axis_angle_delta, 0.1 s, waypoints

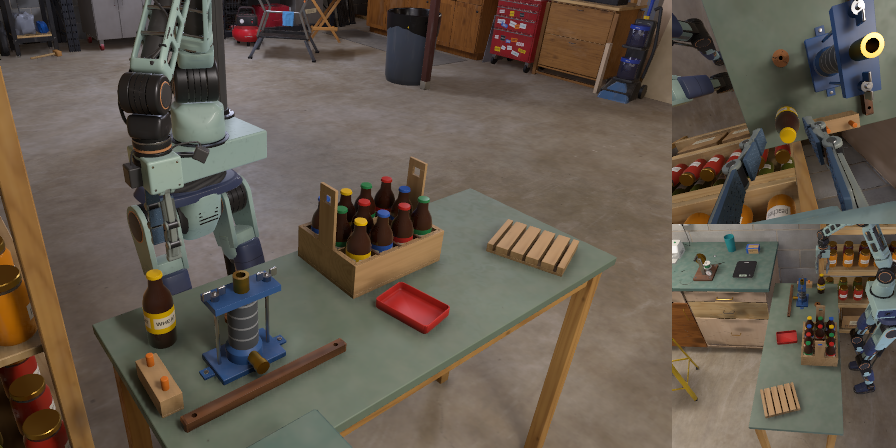R 372 -301 226, 0 1 -100, 99 -13 0, 58. Base. Camera 1206 -728 779, -60 64 -49, 71 70 5

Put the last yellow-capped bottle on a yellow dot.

position: -0.3 -2.4 -1.6; rotation: -0.74 -0.57 -0.36 1.0
base: 0.0 0.0 0.0
